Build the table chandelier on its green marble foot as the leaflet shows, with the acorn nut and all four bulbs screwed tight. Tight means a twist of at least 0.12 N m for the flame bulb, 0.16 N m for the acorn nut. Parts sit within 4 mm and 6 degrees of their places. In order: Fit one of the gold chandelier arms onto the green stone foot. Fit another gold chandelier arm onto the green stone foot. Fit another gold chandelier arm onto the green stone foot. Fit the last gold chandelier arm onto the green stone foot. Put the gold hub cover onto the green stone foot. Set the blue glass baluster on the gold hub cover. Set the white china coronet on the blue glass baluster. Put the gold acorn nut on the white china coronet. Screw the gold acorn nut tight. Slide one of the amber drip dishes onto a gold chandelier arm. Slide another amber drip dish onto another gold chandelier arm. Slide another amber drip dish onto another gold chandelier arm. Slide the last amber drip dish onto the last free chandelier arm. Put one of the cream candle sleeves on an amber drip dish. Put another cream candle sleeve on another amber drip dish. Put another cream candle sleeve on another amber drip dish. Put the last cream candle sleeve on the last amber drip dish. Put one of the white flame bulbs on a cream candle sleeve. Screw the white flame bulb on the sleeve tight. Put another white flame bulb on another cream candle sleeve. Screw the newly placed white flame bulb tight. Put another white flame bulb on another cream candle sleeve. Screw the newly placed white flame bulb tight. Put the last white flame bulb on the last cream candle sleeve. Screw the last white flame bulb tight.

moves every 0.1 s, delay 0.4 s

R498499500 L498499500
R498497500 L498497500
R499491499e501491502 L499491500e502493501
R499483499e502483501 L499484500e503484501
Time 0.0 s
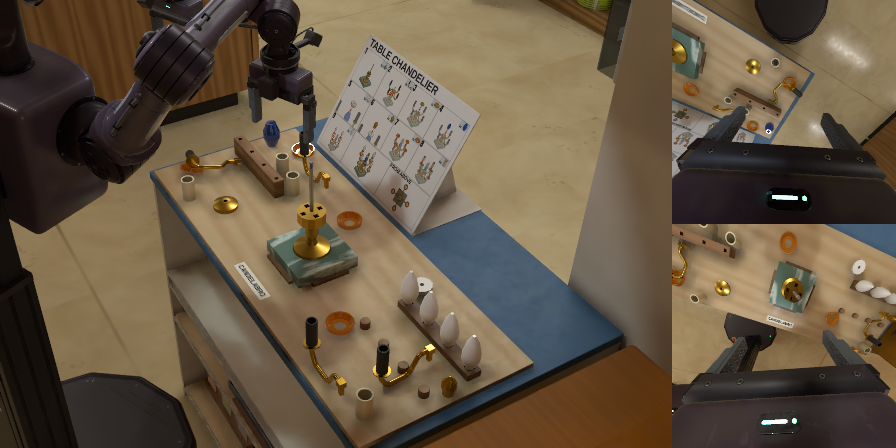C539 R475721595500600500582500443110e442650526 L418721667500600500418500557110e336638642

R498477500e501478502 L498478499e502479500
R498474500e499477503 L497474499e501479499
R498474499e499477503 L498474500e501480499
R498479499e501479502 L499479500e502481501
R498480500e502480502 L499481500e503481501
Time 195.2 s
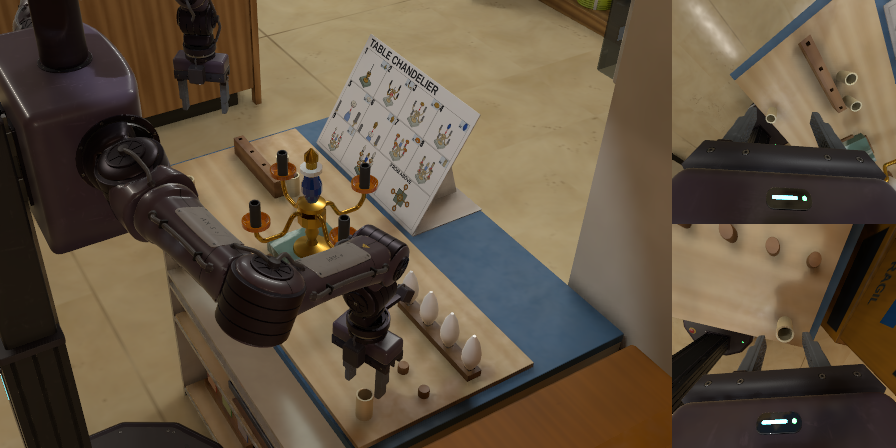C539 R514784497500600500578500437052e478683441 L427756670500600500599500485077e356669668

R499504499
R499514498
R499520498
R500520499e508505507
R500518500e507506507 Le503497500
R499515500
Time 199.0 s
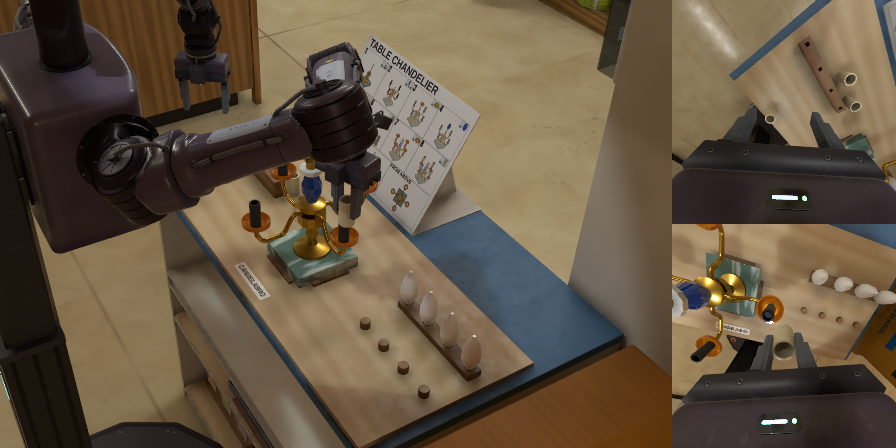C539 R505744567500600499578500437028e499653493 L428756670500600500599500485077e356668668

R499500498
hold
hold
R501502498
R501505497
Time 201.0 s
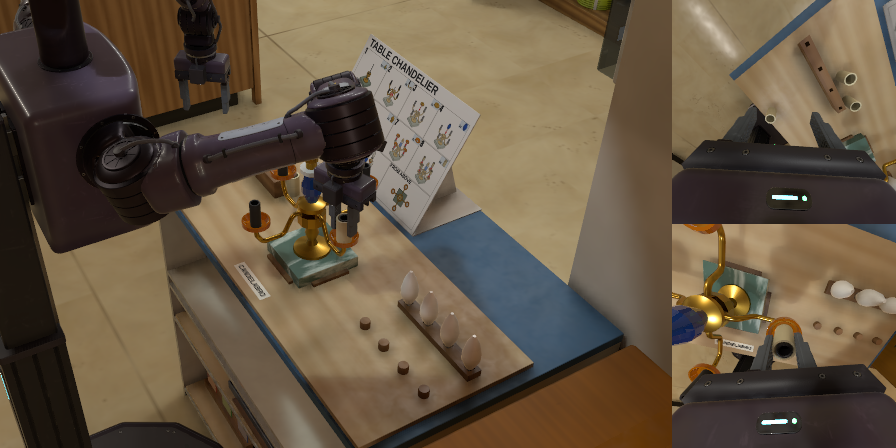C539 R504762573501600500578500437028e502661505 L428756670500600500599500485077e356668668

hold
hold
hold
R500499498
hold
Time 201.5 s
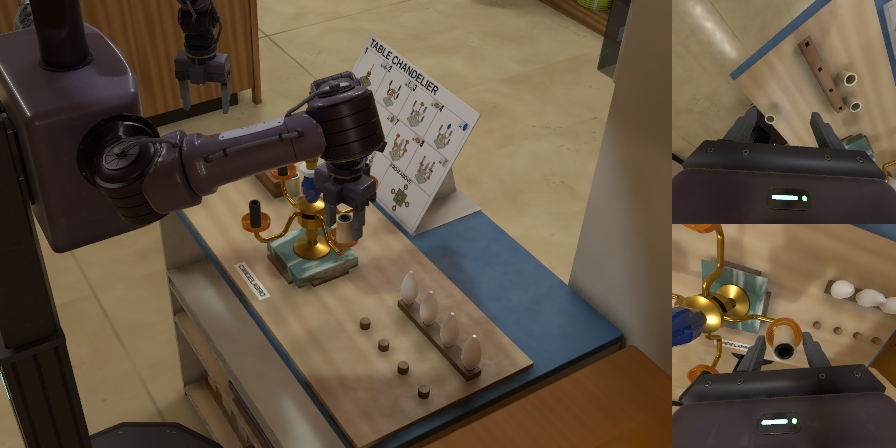C539 R504762573500600499578499437052e502661506 L428757670500600500599500485077e356668668

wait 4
R500499498
hold
hold
R499500498
hold
R499494498 L497503495500500500474
R500482498 L493511488
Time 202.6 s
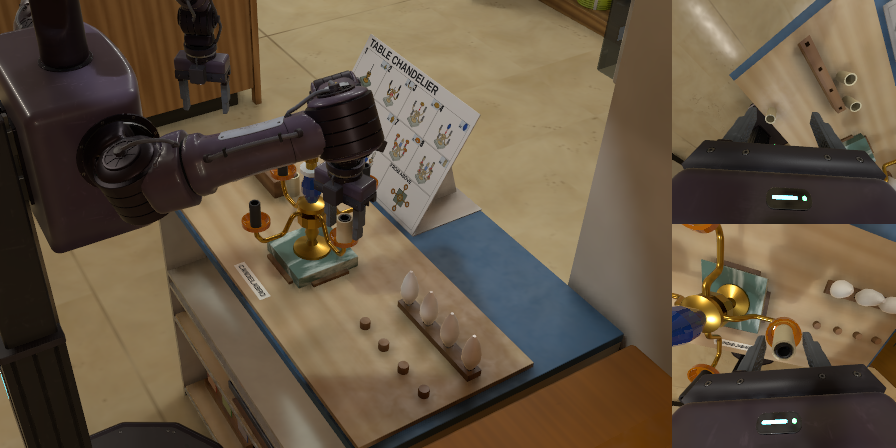C539 R504762573501600499578499437052e502661506 L428756670500600500599500485077e356668668

R504470493 L488522479
R510462484e494481481 L484533471e496520501
R520464472e493483472 L482540467e496524502
R529474460e493491465 L481542468e499521502
R535486453500500501500e494498464 L486536473501500500500e502517501
R538496451e495504466 L491527482e504513501
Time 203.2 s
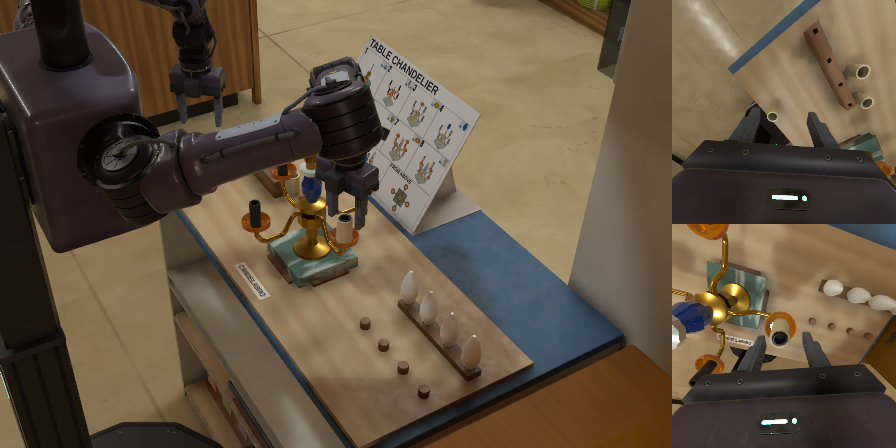C539 R506753571501600500578499437052e501658503 L424764664500600500599500485060e355671669

R538503451500500500500e495506470 L495516491e503508501
R536510451e495507475 L498506497
R534515454
R531520458500500500500
R524523466
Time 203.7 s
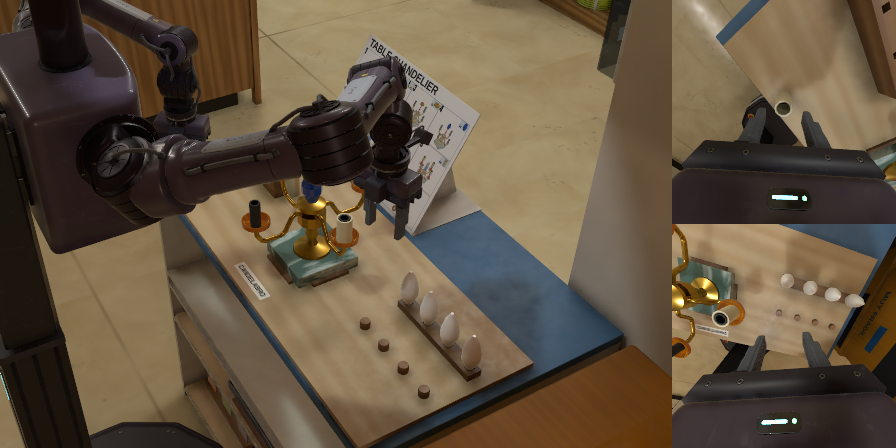C539 R524744548500600500578501437052e498654483 L417784650500600500599501485051e354681669

R514522479
R506515491
R501506498
R499500500
hold
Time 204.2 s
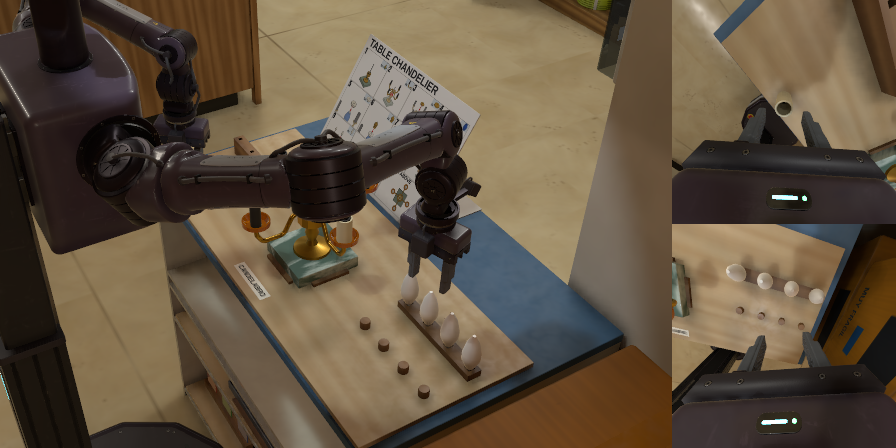C539 R540753527499600501578501437052e496660472 L417784650500600500599500485051e353682669

hold
hold
hold
R499499501
hold
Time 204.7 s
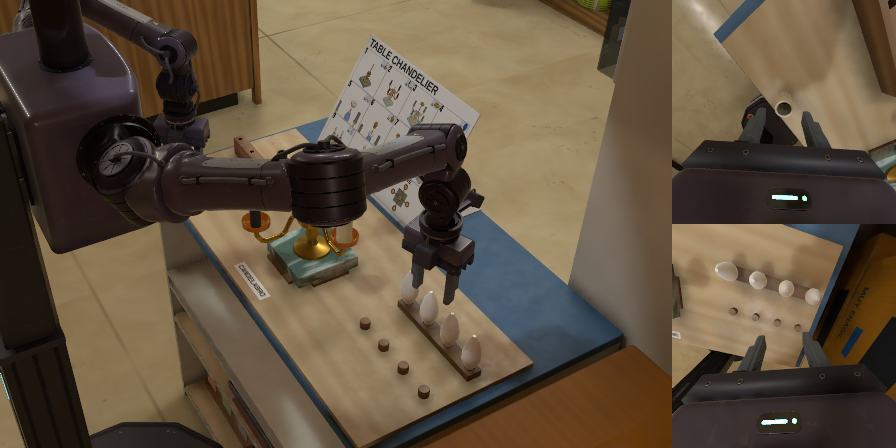C539 R542757525499600500578501437052e497662471 L417784650500600500599500485051e353682669

hold
hold
L499510500
L499520500
R499499500 L499522500
L499519500e506508502
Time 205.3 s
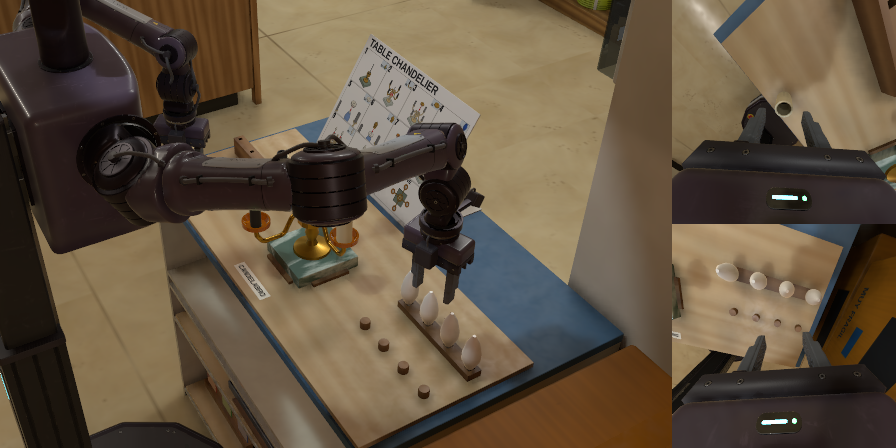C539 R542757525499600500578501437052e497662472 L417784650500600500599500485051e354682669

L498516500
L498512500
L499506499
hold
hold
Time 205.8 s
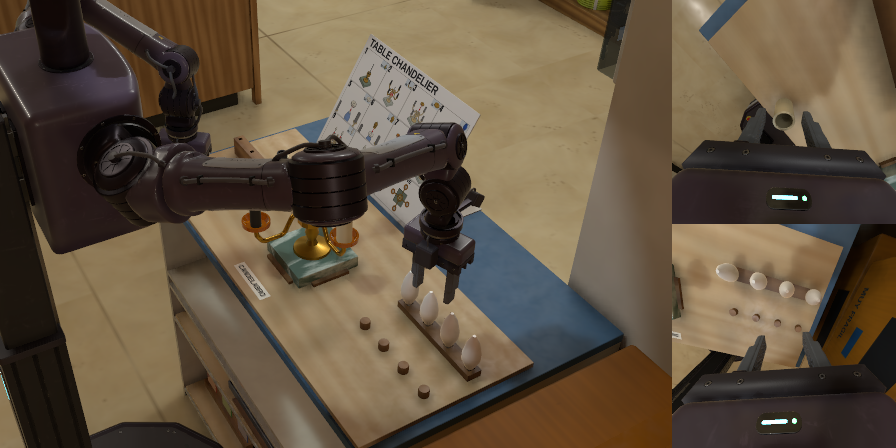C539 R542757526499600500578501437052e497662472 L417794650500600500599501485051e357685670

hold
L499500500499500500460
L499500500499500500460
L499499499500500500460
L499499499
hold
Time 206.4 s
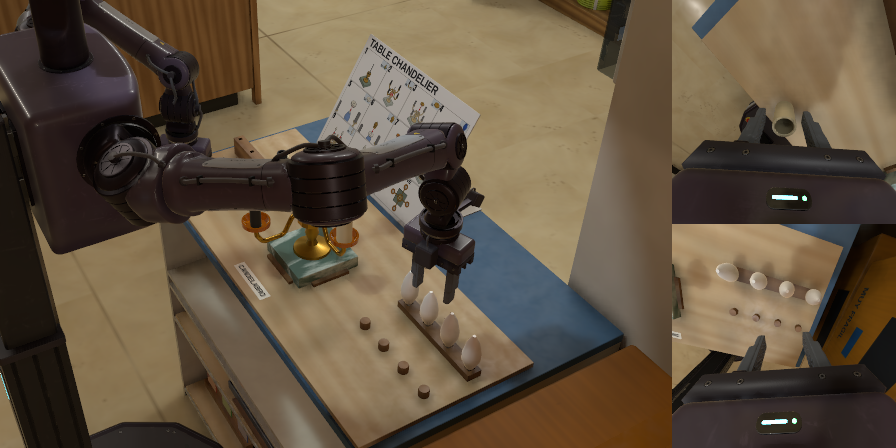C539 R542757526499600500578501437052e497662472 L417797650500600500599500485051e358686670

L499500500500500500460
L499500499500500500471
hold
L500493499
L500482498
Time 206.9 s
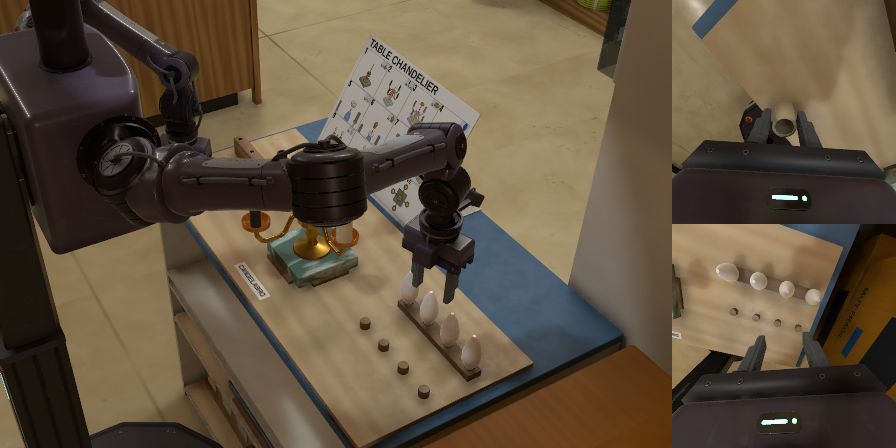C539 R542757526499600500578501437052e497662472 L417797650500600500599500485029e358686670

L505470491
L512460480
L518456471500500500500
L523457465e535486504
L525459461e546480503
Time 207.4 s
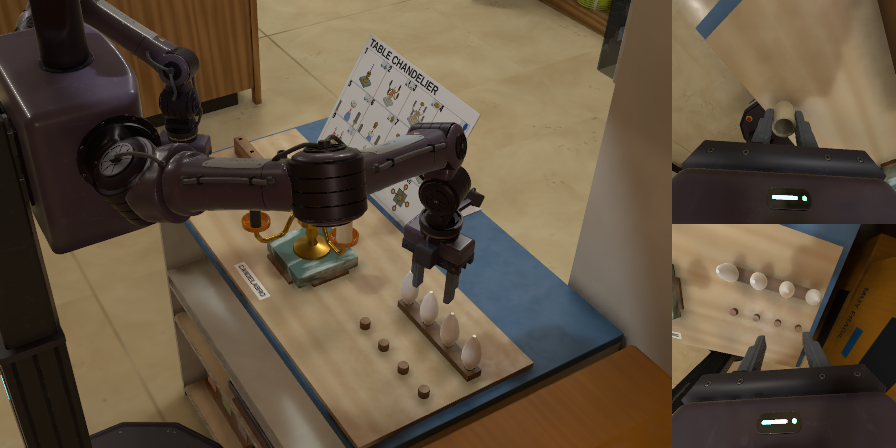C539 R542757526499600500578501437052e497662472 L417793650500600500599500485028e356685670

L526462459e553473499
L526464457e557464492
L527465456e556457485
L527468455e553457477
L528470455e549463472
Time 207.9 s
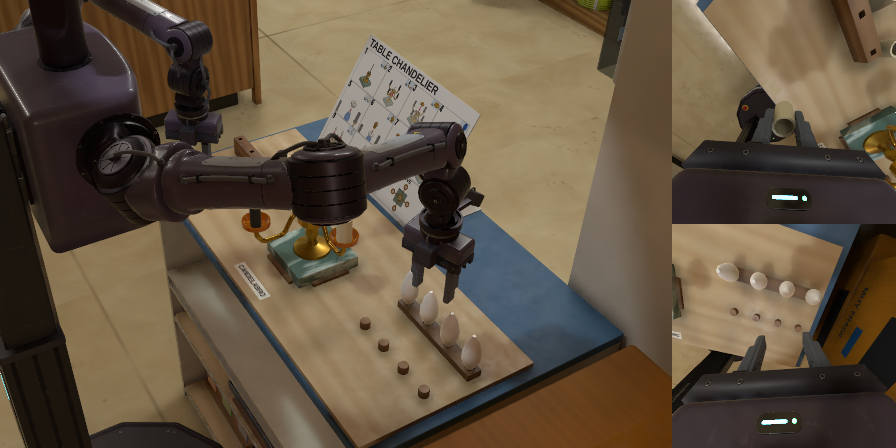C539 R542757526500600500578501437052e497662472 L428771634500600500599500485028e369678671

L529472455e546474470
L529474453e543481468
L528480454e539478463
L527486457e535482461
L522495465e529494470
